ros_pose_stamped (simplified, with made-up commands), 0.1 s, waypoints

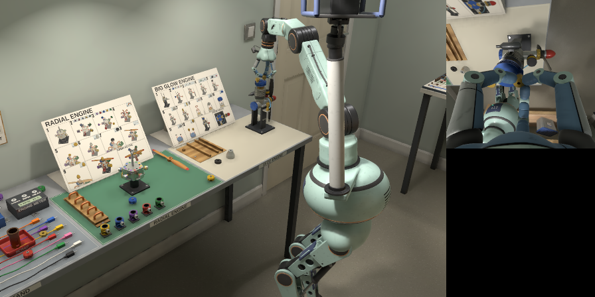R 445 -423 1069, 3 6 -100, -79 -62 -5, 13, tips 0 -16 132, 10 5 131, -9 14 133. Base. Camera -357 1651 1871, 39 -79 -48, -89 -45 2
pose: {position: {x: 0.4446, y: -0.4228, z: 1.0690}, orientation: {x: -0.899, y: 0.437, z: 0.001, w: 0.031}}
gripper: {position: 0.0135}
thumb: {thumb_x: 0.0000, thumb_y: -0.0156, thumb_z: 0.1322}
index: {index_x: 0.0104, index_y: 0.0055, index_z: 0.1306}
middle: {middle_x: -0.0091, middle_y: 0.0141, middle_z: 0.1329}
base: {forward: 0.0000, left: 0.0000, turn_left: 0.000}

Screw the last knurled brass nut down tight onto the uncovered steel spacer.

pose: {position: {x: 0.4428, y: -0.4236, z: 1.0691}, orientation: {x: -0.748, y: 0.663, z: 0.011, w: 0.033}}
gripper: {position: 0.0162}
thumb: {thumb_x: 0.0010, thumb_y: 0.0072, thumb_z: 0.1122}
index: {index_x: -0.0188, index_y: 0.0004, index_z: 0.1032}
middle: {middle_x: 0.0112, middle_y: -0.0193, middle_z: 0.0961}
base: {forward: 0.0001, left: 0.0006, turn_left: 0.000}
